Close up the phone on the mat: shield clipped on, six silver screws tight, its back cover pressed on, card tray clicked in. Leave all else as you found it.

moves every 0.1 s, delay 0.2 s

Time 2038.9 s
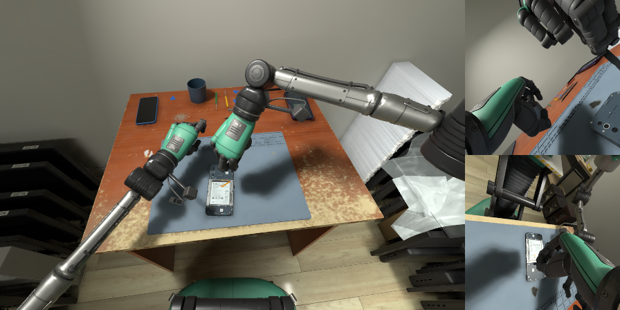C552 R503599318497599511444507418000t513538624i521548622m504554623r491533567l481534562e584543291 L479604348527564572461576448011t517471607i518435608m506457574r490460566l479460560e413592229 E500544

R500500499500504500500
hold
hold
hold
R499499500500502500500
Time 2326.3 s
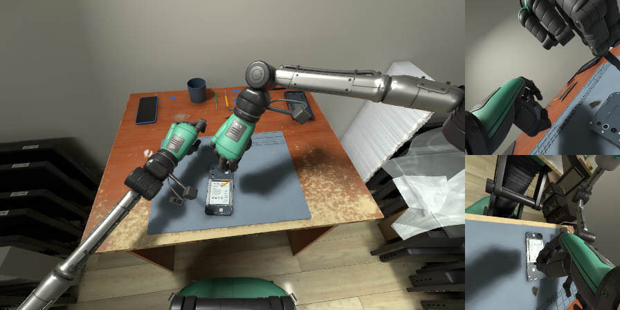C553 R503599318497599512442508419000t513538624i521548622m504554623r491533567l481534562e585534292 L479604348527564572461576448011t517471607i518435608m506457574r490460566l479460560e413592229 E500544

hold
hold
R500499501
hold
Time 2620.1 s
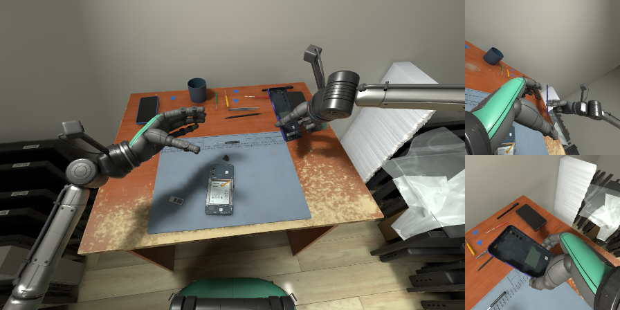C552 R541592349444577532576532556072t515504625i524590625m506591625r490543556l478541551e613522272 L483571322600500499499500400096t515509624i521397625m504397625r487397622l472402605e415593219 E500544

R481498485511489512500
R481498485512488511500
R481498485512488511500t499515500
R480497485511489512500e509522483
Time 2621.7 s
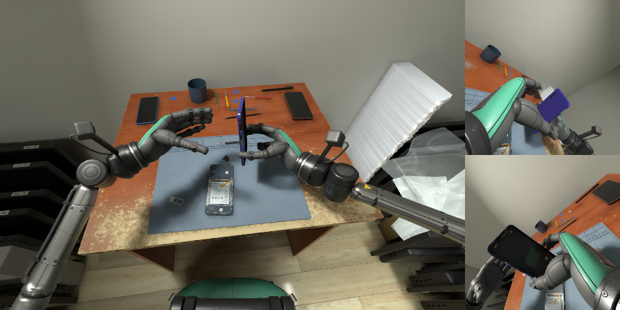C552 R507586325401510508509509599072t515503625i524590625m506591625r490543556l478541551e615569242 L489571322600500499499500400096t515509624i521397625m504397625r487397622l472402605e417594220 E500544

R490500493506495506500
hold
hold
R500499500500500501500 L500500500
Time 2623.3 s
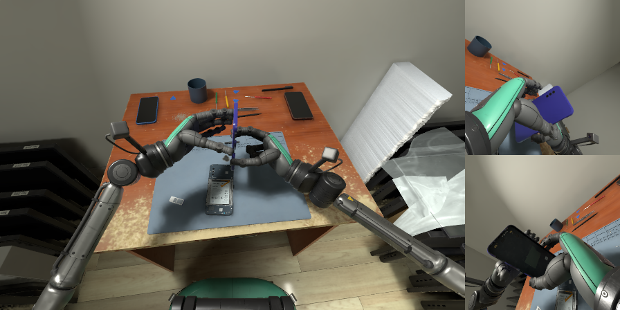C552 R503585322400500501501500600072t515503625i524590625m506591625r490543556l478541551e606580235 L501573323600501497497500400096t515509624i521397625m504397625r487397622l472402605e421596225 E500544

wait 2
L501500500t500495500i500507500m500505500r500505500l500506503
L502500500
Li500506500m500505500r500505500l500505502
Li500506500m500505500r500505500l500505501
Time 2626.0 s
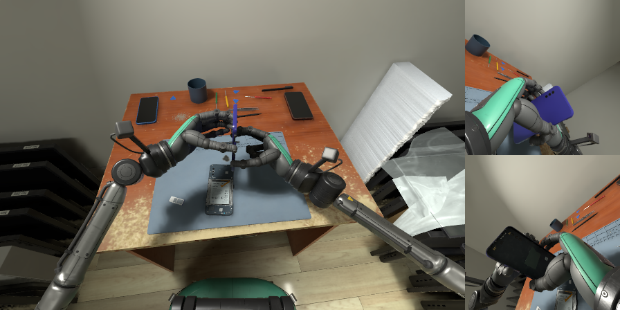C552 R503585322400500501501500600079t514499624i524593625m506593625r490543556l478541551e606581234 L501573323600502497497500400073t515502625i521415625m504414625r488413622l472410609e421596225 E500544

Rt501494500r500497504l501498506
Rr500499505
Rr500499505l500500503
Rl500500502
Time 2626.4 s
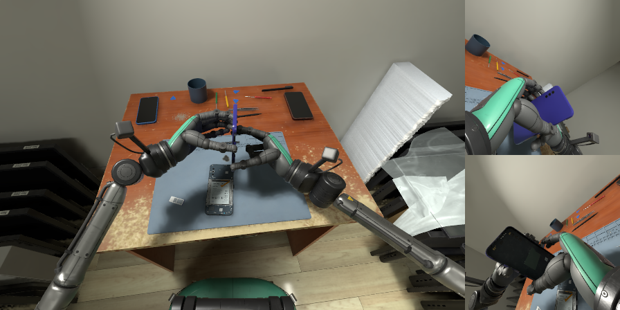C552 R503585322400500501501500600096t515490624i524603625m506602625r490541560l479540556e606580234 L501573323600501497497500400073t515502625i521415625m504414625r487414622l472410609e421596225 E500544

Rl500500502
Rr500500502
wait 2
R503500500
R508500499
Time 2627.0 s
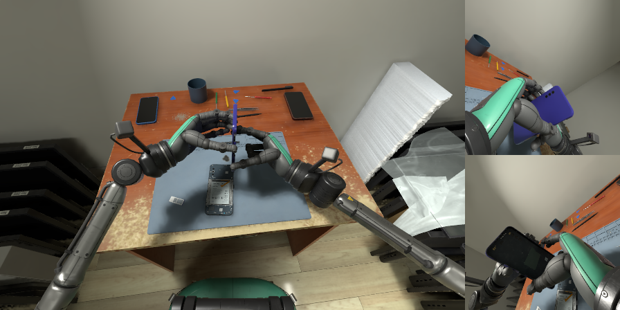C552 R503585322400500501501500600096t515491624i524603625m506602625r490540566l479539559e606580234 L501573323600502497497500400073t515502625i521415625m504414625r487414622l472410609e421596225 E500544

R516500499
R523499499e511490492
R524499500
R520499500
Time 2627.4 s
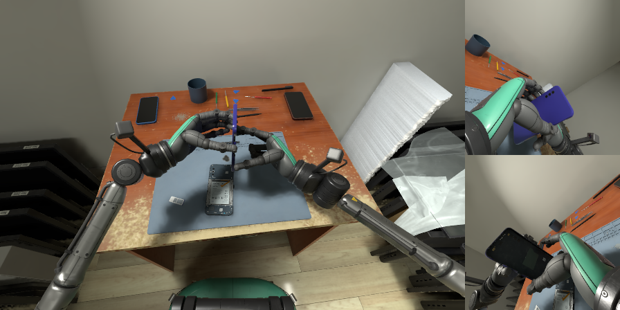C552 R507585322400500501501500600096t515491624i524603625m506602625r490540566l479539559e608578232 L501573323600501497497500400073t515502625i521415625m504414625r487414622l472410609e421596225 E500544

R512500500 Lt499487501
R505500500
R501500500
hold
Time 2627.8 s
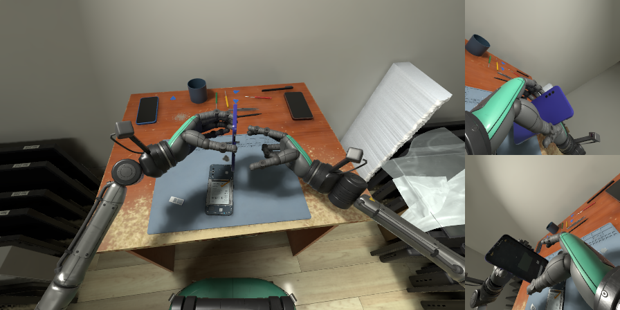C552 R514585322400500501501500600096t515491624i524603625m506602625r490540566l479539559e611576230 L501573323600502497497500400073t515502625i521415625m504414625r487414622l472410609e421596225 E500544

hold
R501501499503499497500t500507500i500496500m500494500e503496502 L500500499498498502500
R502503498506499494500t500512500i500490500m500489500 L499500498495495505500
R504504496511499490500t500512500i500489500m500488500 L499500497492492508500
R505505495513498488500t500511500i500489500m500488500 L498500497490490510500
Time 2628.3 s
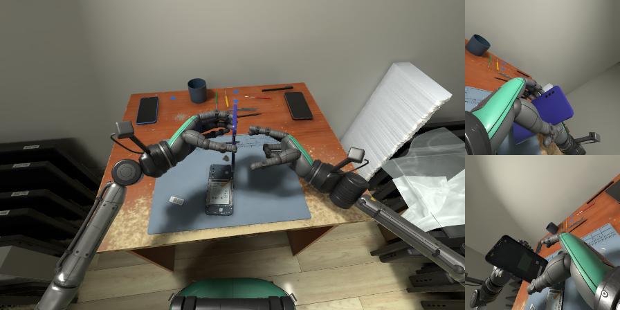C552 R515586322400502500500497600090t515495625i524600626m506599625r490540566l479539559e611575230 L501573323600503499499498400073t515502625i521415625m504414625r487414622l472410609e421596224 E500544

R505506494515498486500t500513500i500489500m500488500 L498500497490489511500
R506507495515498486500t500514500i500489500m500488500 L498500498489489511500
R505507494515498486500t500512500i500489500m500488500 L498500498489488512500
R505506494515498486500t500510500i500488500m500489500 L498500498489488512500
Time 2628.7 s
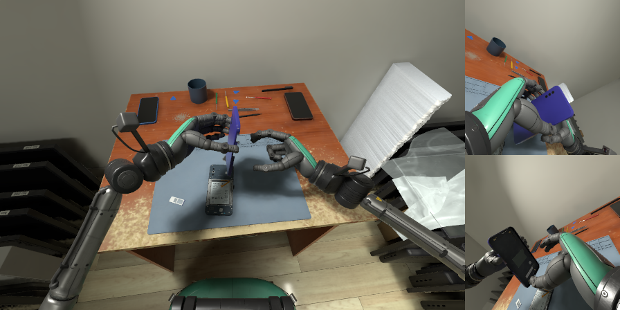C552 R517589320402519500496479598059t515511624i524585626m506583625r490540566l479539559e613574229 L500574322598518511514486402073t515502625i521415625m504414625r487414622l472410609e427598221 E500544

R505506494515498486500t500503500i500495500m500495500 L497500498489488512500e513503511
R505506494515498486500t500502500i500494500m500496500 L498501498489489512500e502501519
R505507494515498486500t500499500i500498500m500499500 L498501498489489512500e496500526
R505507494515498486500t500503499i499496499m500497499r500500499 L498501499489489511500e498499531
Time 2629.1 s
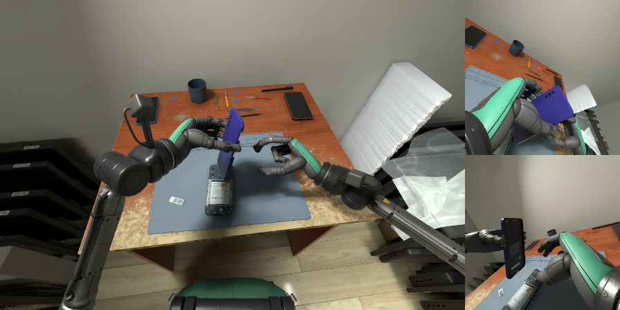C552 R519592318407537503488461591037t515521624i524574626m506572625r490540566l479539559e614572227 L499575322591536523533475409073t515502625i521415625m504414625r487414622l472410609e433599225 E500544

R505508493514498486500t500502500i500498500m500499500r499500500 L498500499489489511500
R504507493514498487500t500503500i500497500m500499500 L498500499489489512500e506496535
R504507493515497486500t500507499i500496499m500497499r500500498l500500499 L499500498489489512500e503493539
R504507493515497486500t500501500i500501500m500501500r501500500l500499500 L498500499489489512500e501490543
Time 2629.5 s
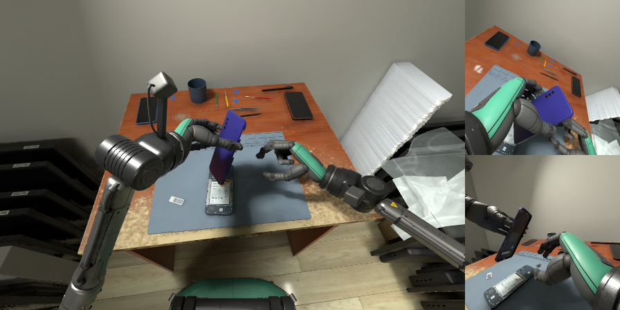C552 R521596315416554511476447581032t515523624i524570625m506570625r490540566l479539559e616570224 L498576321580553530551468420073t515502625i521415625m504414625r487414622l472410609e434598237 E500544

R504507493515498486500i500502500m500501500 L498501499489489512500e504488543
R505507494514498487500m500502501r500500501 L501499499489490511500e500483546
R504506494512498489500 L506497499491493509500t501487502i499508500e472463562
R503505495510498491500 L502498499493493507500e446437572
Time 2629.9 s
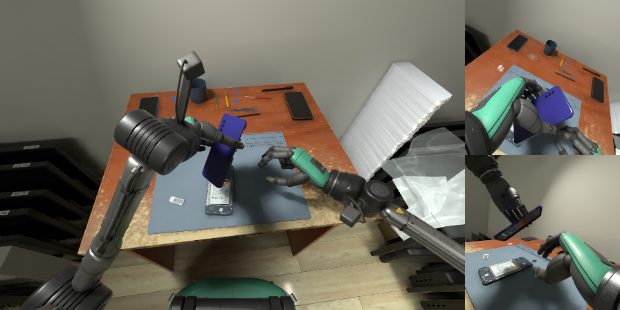C552 R523599313427565521462437568030t515525624i524569625m506570625r491540566l478539559e616569221 L496577321565569532568467434073t515502625i521415625m504414625r487414622l472410609e434594254 E500544

R502505496509499492500 L495501500493493507500e443420568
R502506496510499490500 L492503500491491508500e462417555
R503507494512499488500 L495502500489490509500e484420546
R504506493512498488500 L497501500488489510500e500426537
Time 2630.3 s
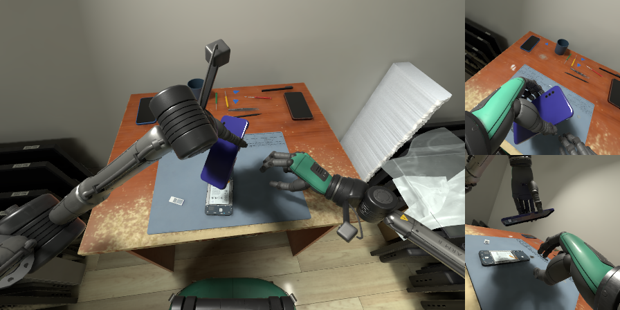C552 R525602312436571529452433557031t515524624i524570625m506570625r490540566l478539559e616569218 L496577321553579531578469445073t515502625i521415625m504414625r487414622l472410609e416566280 E500544

R504506494510498491500 L498501499487489511500e510436529
R502503497507499494500 L499500499487489511500e517445522
L499501499487489511500e521453517
R500500499 L500501500488489511500t499487501e523459513
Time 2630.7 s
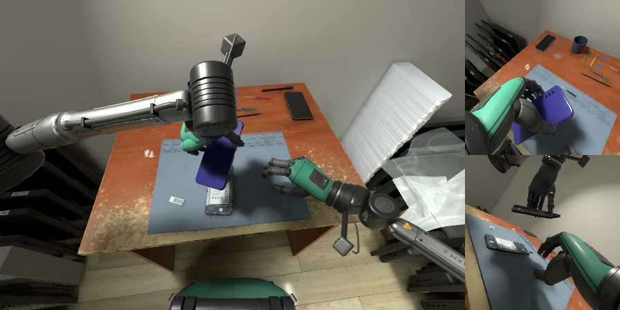C552 R527605310445574539442433546031t515524624i524570625m506570625r490540566l478539559e616569215 L494578320536590525589475463073t515502625i520415625m504414625r487414622l472410609e419540293 E500544

L500501500488489511500e525464510
L500501500488489511500e525468507
L499501500488489511500e526470505
L499504500489489511500e526478504
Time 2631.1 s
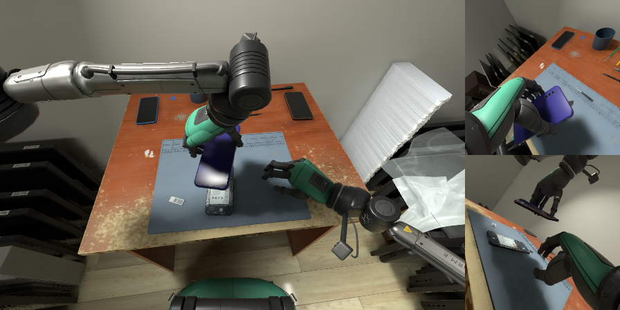C552 R527605309446574540441433545031t515524624i524570625m506570625r490540566l478539559e616568215 L493579320518597515597485481073t515502625i520415625m504414625r487414622l472410609e428525297 E500544

L499508500491490509500e524487503
L500519500493493507500e520494502
L500531501e516496501
R500500500 L499537500498499501500e511500501
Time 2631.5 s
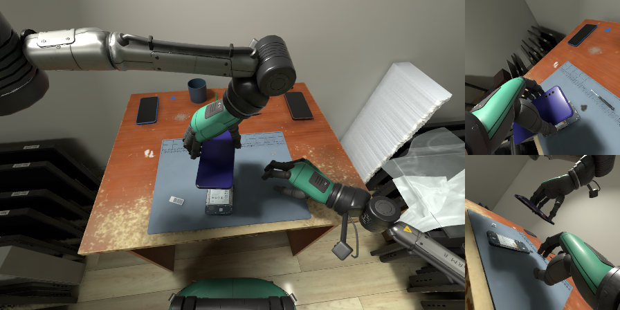C552 R527605310446574540441433545031t515524624i524570625m506570625r490540566l478539559e616568215 L492582320502600502600498497073t515502625i520415625m504414625r487414622l472410609e438518298 E500544

L499531500e506505501
L500521500500500500500
hold
hold
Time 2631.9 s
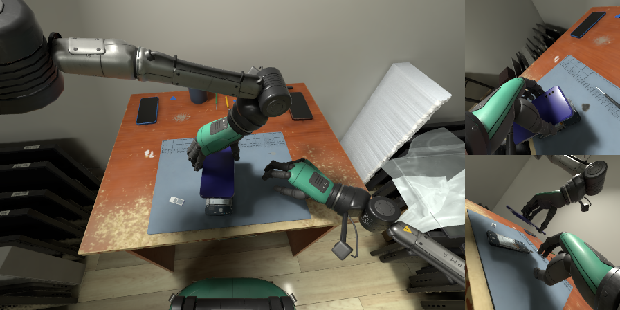C552 R527605310446574540441433545031t515524624i524570625m506570625r490540566l478539559e616569215 L492596320500600500600500499073t515502625i520415625m504414625r487414622l472410609e442520299 E500544

hold
hold
L500507499
L500514499500501501500
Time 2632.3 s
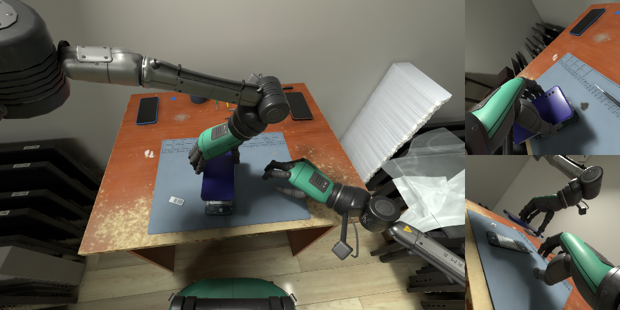C552 R527605310446574540441433545031t515524624i524570625m506570625r490540566l478539559e616569215 L492597320500600500600500499073t515502625i520415625m504414625r487414622l472410609e442520299 E500544

L501524497500502501500e515492500
L501528497500502501500e527478498
L500527498501501501500e527479497
L500521498e520489497
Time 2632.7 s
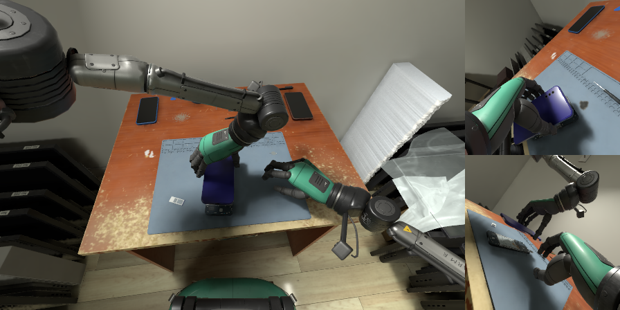C552 R527605310446574540441433545031t515524624i524570625m506570625r490540566l478539559e616569215 L492604319499600500600501497073t515502625i520415625m504414625r487414622l472410609e447518299 E500544

L500517499e513499499
L500512500e508500499
L500509499
L500505500500501500500
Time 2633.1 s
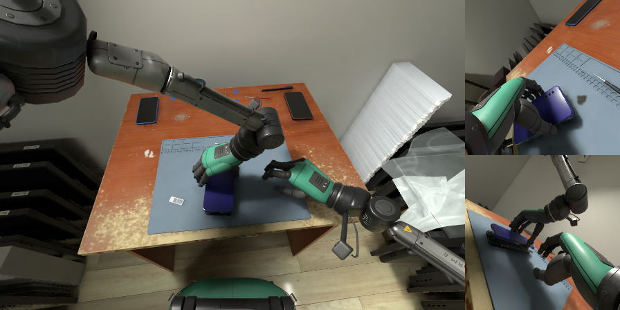C552 R527605309446574540441433545031t515524624i524570625m506570625r490540566l478539559e616569215 L492612319498600500600502497073t515502625i520415625m504414625r487414622l472410609e454516298 E500544

hold
L500501500
hold
hold
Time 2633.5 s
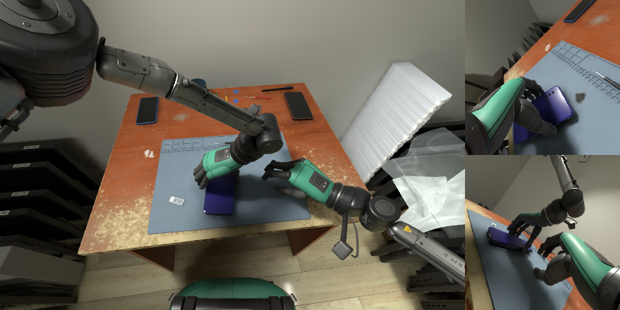C552 R527605310446574540441433545031t515524624i524570625m506570625r490540566l478539559e616568215 L492614318498600500600502496073t515502625i520415625m504414625r487414622l472410609e454516298 E500544

hold
L500500500
L500501500
L500502499t498487501i501508500
L500502499
L500502499
L500502500
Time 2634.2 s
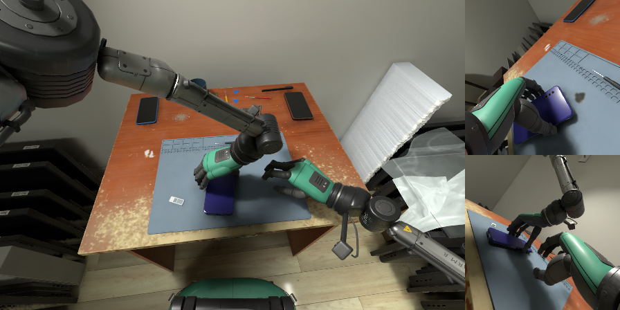C552 R527605310446574540441433545031t515524624i524570625m506570625r490540566l478539559e616568215 L492615318498600500600502496073t514502625i521415625m504414625r487414622l472410609e455517298 E500544

Lt501487502
L500501500
L500501500
L500502500
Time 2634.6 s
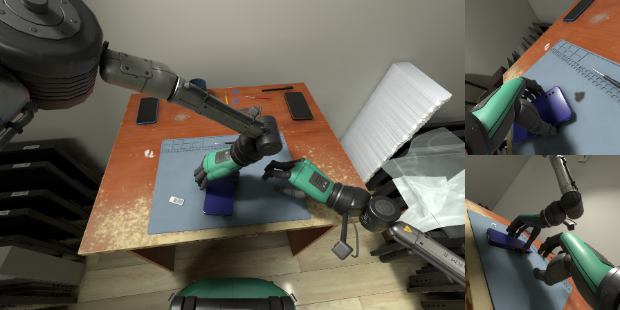C552 R527605310446574540441433545031t515524624i524570625m506570625r490540566l478539559e616568215 L492616318498600500600502496073t514503625i522415625m504414625r487414622l472410609e455517298 E500544

hold
L500503499
hold
L500503500
L500503500
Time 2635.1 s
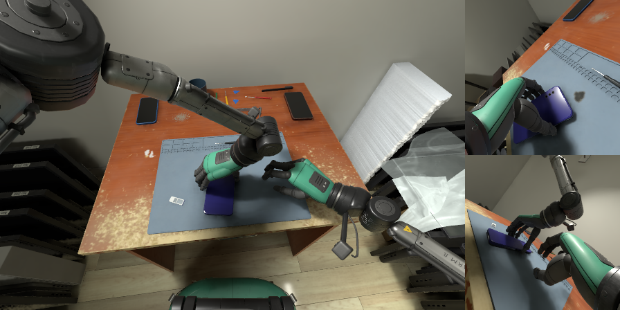C552 R527605310446574540441433545031t515524624i524570625m506570625r490540566l478539559e616568215 L492616318498600500600502496073t514503625i522415625m504414625r487414622l472410609e455518298 E500544

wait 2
L499502500t501493501i500504500m500501500r500501500
L499501500t499500500i500501500m500501500r500501500
Lt500501500i500499500m500499500r500499500l500499500
Lt500501500i500498500m500498500r500498500l500498499
Lt500501500i500497500m500497500r500497500l500497499
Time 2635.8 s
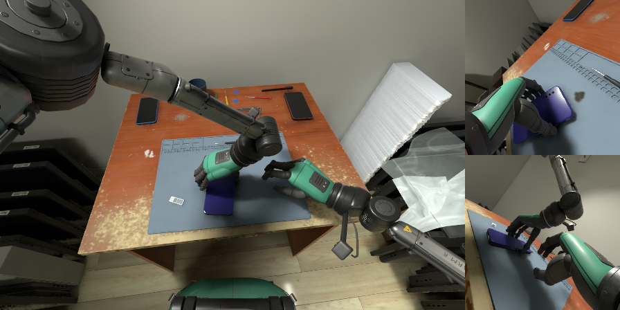C552 R527605310446574540441433545031t515524624i524570625m506570625r490540566l478539559e616569215 L492616318498600500600502496075t514504625i522415625m504414625r487414622l472410609e455518298 E500544

Lt500502500i500497500m500497500r500496500l500496499
L500498500t500505499i500488500m500488500r500488500l500492497
L500495500t501505499i499488501m500486501r500488500l500492496
L500488499t501504499m500489500r500490500l499492496
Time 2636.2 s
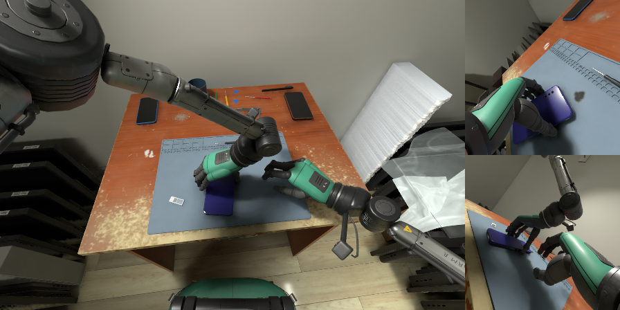C552 R527605309446574540441433545031t515524624i524570625m506570625r490540566l478539559e616568215 L492616318498600500600502496084t514507624i522409626m504409625r487408622l473407608e455518298 E500544

L500481499i500496500l499494497e492493500
L500476499t501500500e486494500
L500476500t500498501e487495500
L500484500e494493499
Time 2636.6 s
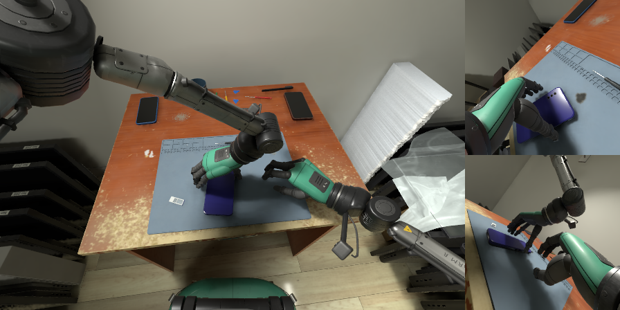C552 R527605309446574540441433545031t515524624i524570625m506570625r490540566l478539559e616568215 L492611318498600500600502496096t515511623i521399626m504398625r487398622l472401605e452515298 E500544

L500494500e500498500
hold
Lt500499500
hold
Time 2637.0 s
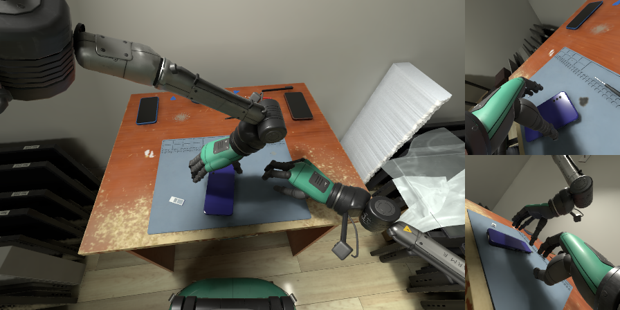C552 R527605310446574540441433545031t515524624i524570625m506570625r490540566l478539559e616569215 L492606318498600500600502496096t515509624i521399626m504398625r487398622l472400604e450514298 E500544

L500502504
L501508510
L501514518
L501519524e505526503
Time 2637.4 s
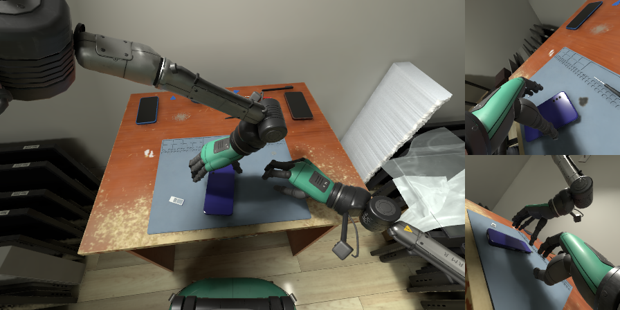C552 R527605309446574540441433545031t515524624i524570625m506570625r490540566l478539559e616568215 L492606319498600500600502496095t515508624i521399626m504398625r487398622l472400604e451515298 E500544

L500518522e503525502
Re502498502 L499514513
L499508505
L499505501
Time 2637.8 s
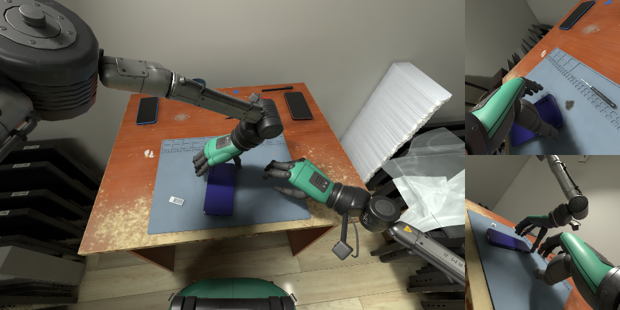C552 R527605310446574540441433545031t515524624i524570625m506570625r490540566l478539559e616568215 L492613327498600500600502496095t515508624i521399626m504398625r487398622l472399604e452523299 E500544

L498502500e495506500
L497501500e492507500
Le494506500
L498500500
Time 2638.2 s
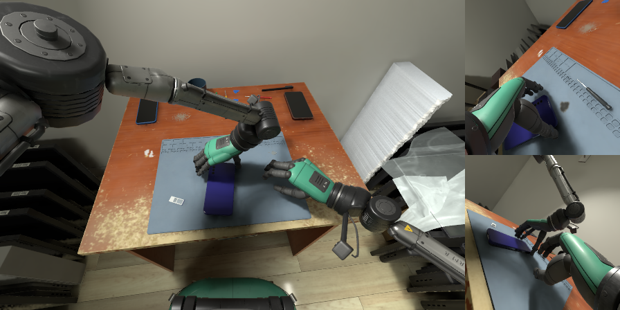C552 R527605309446574540441433545031t515524624i524570625m506570625r490540566l478539559e616568215 L492615328498600500600502496095t515508624i521399626m504398625r487398622l472399604e451525299 E500544

L499499500
hold
L499500500
L498500500
